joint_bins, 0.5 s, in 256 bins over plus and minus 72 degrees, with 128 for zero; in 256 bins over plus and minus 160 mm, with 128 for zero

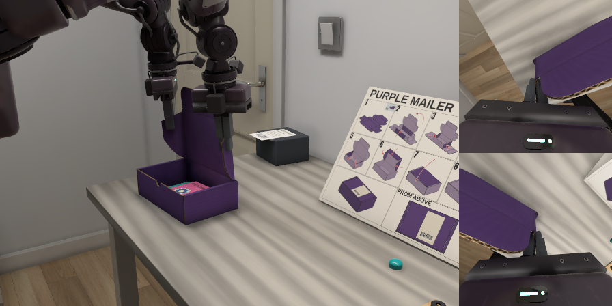R joints 111 26 -118 95 -69 13 -52, 523 -118 997, 8 -1 -100, 50 -86 5, 2. L joints 108 24 -114 88 -72 12 -67, 545 113 997, 8 0 -100, -65 -76 -5, 2. Torso joints 770. Base. Camera -92 -834 1269, 63 72 -30, 75 -66 -2

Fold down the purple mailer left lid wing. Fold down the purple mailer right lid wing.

122 128 133 134 129 105 186 0 121 132 135 138 132 104 184 0 129 128 128 128
